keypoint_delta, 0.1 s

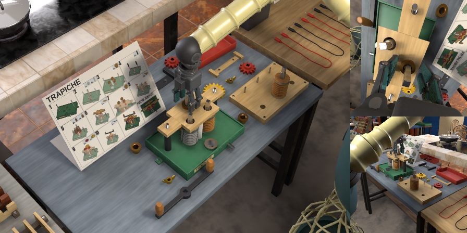R 42 1248 1165, -1 100 -1, -70 0 71, 61. Base. Camera 1407, 0 75 66, 100 0 0

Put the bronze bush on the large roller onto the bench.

R500500500472501529528501472 B500500500
